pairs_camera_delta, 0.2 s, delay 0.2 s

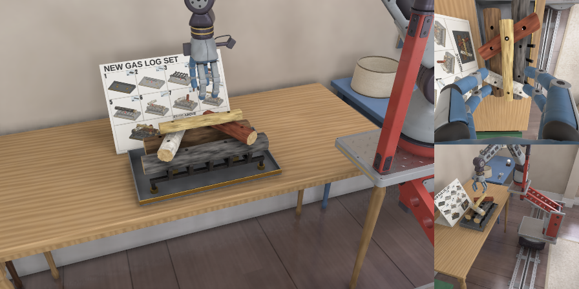R -37 -159 1093, 1 83 56, 31 53 -79, 61, tips 18 -39 146, 18 38 146, -18 38 147, -18 -37 146. Base. Camera 750, -2 -83 -56

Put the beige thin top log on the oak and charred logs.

position x=+22 y=-48 z=-5 rotation rx=+0.0 ry=+0.1 rz=-0.2 grip=+13 thumb thumb_x=+0 thumb_y=-6 thumb_z=+0 index index_x=+0 index_y=+7 index_z=+0 middle middle_x=+0 middle_y=+7 middle_z=+0 ring ring_x=+0 ring_y=-7 ring_z=+0 | base forward=+0 left=+0 turn_left=+0.0
